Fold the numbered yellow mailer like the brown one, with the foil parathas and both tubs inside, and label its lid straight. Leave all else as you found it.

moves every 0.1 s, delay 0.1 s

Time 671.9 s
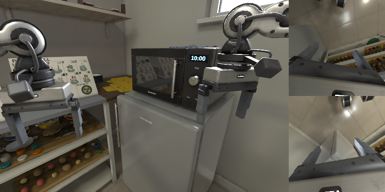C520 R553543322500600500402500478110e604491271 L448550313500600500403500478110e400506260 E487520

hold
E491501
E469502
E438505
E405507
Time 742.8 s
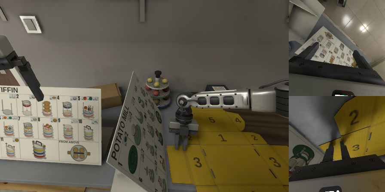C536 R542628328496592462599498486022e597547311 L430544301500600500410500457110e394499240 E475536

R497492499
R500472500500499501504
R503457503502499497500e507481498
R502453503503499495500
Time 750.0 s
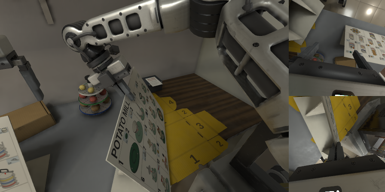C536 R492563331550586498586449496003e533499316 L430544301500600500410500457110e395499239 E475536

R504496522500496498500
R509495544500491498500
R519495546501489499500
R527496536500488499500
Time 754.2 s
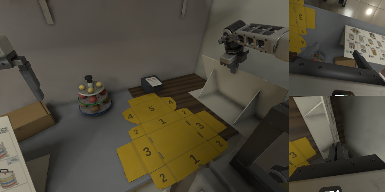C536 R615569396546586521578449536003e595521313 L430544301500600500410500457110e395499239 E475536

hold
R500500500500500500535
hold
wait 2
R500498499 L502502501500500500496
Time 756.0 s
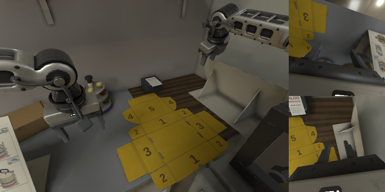C536 R576556398514587547586466538044e600518308 L461580311493599513411500455089e409509261 E475536

R457492509511493514500 L527534512503499501500
R458490509511493514500 L527535511502500501496
R459489508511493514503 L527535511502500501500
R460488507511493514500e500500500 L527535512502500501500
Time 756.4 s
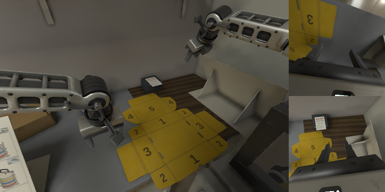C536 R557553402491578561588477542044e600520308 L473596316491598516411500454085e420517271 E475536

R463487506511493514500 L527535511502500501500
R465485505511493514500 L527535511503500501496
R467486504511493514500 L526535512
R469485504512493514503 L525534513502500500500
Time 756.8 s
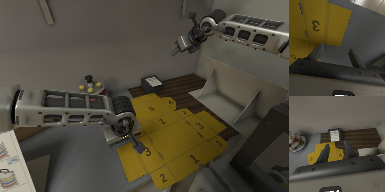C536 R540547405469563571587488548047e600521309 L485611321490598519411499454081e434528277 E475536

R472485503511493514500 L520528511502500500500
R475485502511493513500 L514519508e516523501
R481488500509494511500 L507509504501500500500e506517500
R488492500506496508500 L502503501e502505500
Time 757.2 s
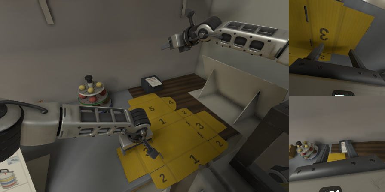C536 R527541406450542576583497556050e600523309 L493623326489597521411500454081e444539279 E475536

R494495500503498504500
hold
hold
hold
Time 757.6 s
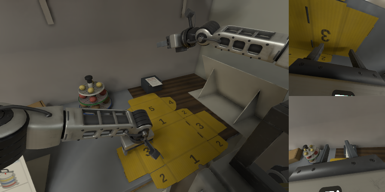C536 R524539406445534576581500559050e601524309 L494624326489597521411500454081e445540279 E475536

L499506501
L499512501
L500514501
L499513500e499514498
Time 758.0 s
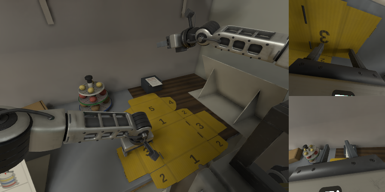C536 R524539406445534576581500559050e601524309 L494627326489597521411500454081e446542279 E475536

L495510497e491513497
L489510494e486509497
L478510489e477503496
L467510485499500500500
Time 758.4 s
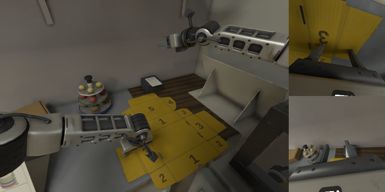C536 R524539406445534576581500559050e600524309 L492627326489597522411501454078e443544278 E475536

L462511485
L461511486499500501500
L461511491
L463511497500501500500
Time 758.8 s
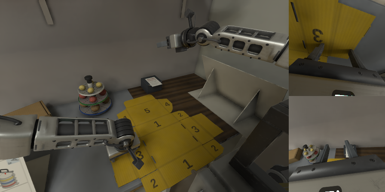C536 R524539406445534576581500559050e600524309 L480627321489597522411500455079e431542277 E475536

L465511503
L468511507
L477511507
hold
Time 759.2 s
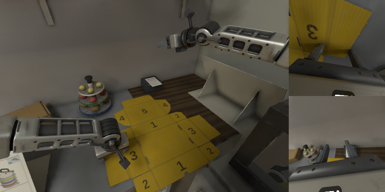C536 R524538406445534576581500559050e600524310 L471628321490597521410500456080e424541275 E475536

L488510504500500501500
hold
hold
L491498502499500501500
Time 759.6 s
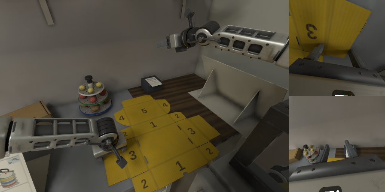C536 R524538406445534576581500559050e600524310 L470628322491597521410501457081e422541274 E475536

L493486500497500499485
L507476492494501494500
L518473483491502492477
L519479483490502492500
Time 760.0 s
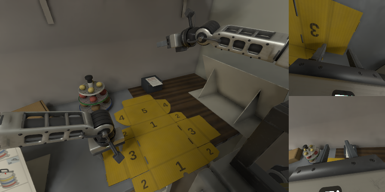C536 R524538406445534576581500559050e600524309 L471621319497599514410503458052e420538272 E475536

L515488486490502492500
L508495492493501494500
hold
hold
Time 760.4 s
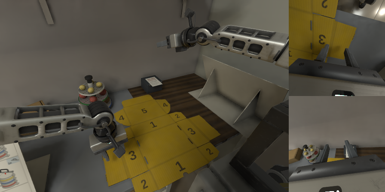C536 R524538406445534576581500559050e601524309 L476616314507600503409507459049e418537272 E475536

R500500500 L500500500
R500496500e500494499 L500496500e500495500
R500490500e500488499 L500490500e500489500
R500487500e500487500 L500488500e501487500
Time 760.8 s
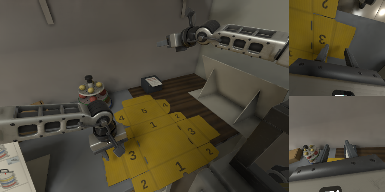C536 R524538406445535576581500559050e600524309 L476615314507600503409507459049e418537271 E475536

R500492500e501493500 L500492500
Re501497499
hold
hold
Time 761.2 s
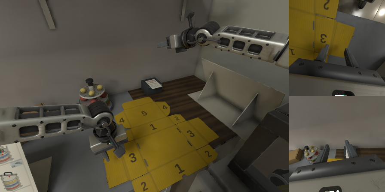C536 R524539406445535576581500559050e600524309 L476616314507600503409507459049e418537272 E475536

hold
hold
B500500499
B501500497
B502500493
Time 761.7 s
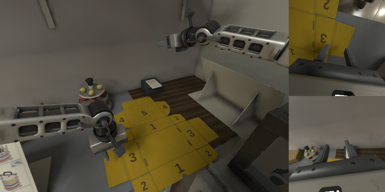C536 R524538406445534576581500559050e600523309 L476616314507600503409507459049e418537272 E475536

B502500490
B502500488
B503500486
B503500484
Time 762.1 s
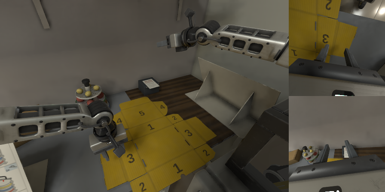C536 R524538406445534576581500559050e600523309 L476616314507600503409507459049e418537272 E475536

B503500484
B503500484
B503500486
B503500488
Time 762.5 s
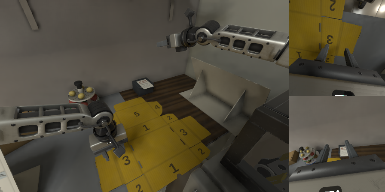C536 R524538406445534576581500559050e600523309 L476616314507600503409507459049e418537272 E475536

B502500490
B501500492
hold
hold
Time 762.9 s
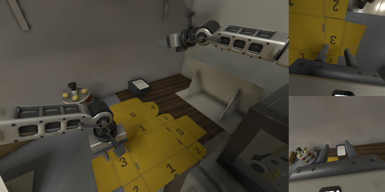C536 R524538406445534576581500559050e600523309 L476616314507600503409507459049e418537272 E475536

hold
hold
hold
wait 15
L488502508500499501495
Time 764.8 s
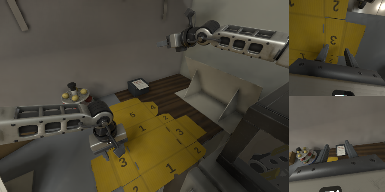C536 R524538406445534576581500559050e600523309 L476616314507600503409507459049e418537272 E475536

L475504516499498502490
L464507523499497502500
L459509526499497502495
L460516526499497502500
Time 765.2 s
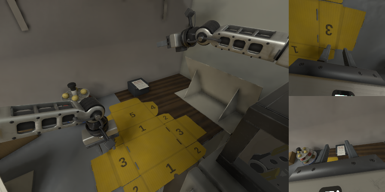C536 R524538406445535576581500559050e600523309 L465618322504600502410505456034e417538271 E475536

L466523522499497502495
L480526513499497503500
L493525505500497503500
L501521500
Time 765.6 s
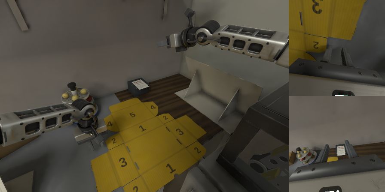C536 R524538406445535576581500559050e601523309 L453628329501600500412501452029e419544271 E475536

L502515497
L504507494500500500500
L506502489
L508501481500496500500
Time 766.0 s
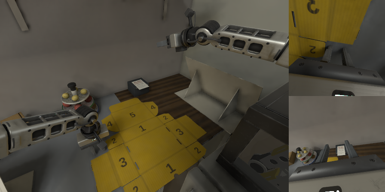C536 R524538406445535576581500559050e600523309 L454633328500600500413500451029e421548271 E475536

L508501475500492500500
L508501472499491500500
L508501471499491499500
L505501475499492499500
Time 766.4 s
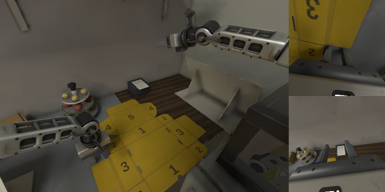C536 R524538406445534576581500559050e600523309 L457633317500600501419500442030e416546269 E475536

L501501480499494500500
L499501488499497500500
hold
hold
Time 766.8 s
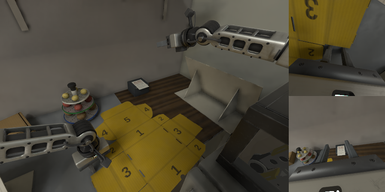C536 R524538406445534576581500559050e600523309 L458633311500600501423500436029e411544266 E475536

L500501500
L500501499
L500501494500499500500
L500501488500498500500
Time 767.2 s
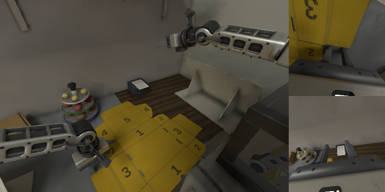C536 R524538406445535576581500559050e600523309 L458633310500600500423500436029e411545266 E475536

L500501485500496500500
L500501483499495500500e493494496
L500501482499494500500
L500501480500494500500
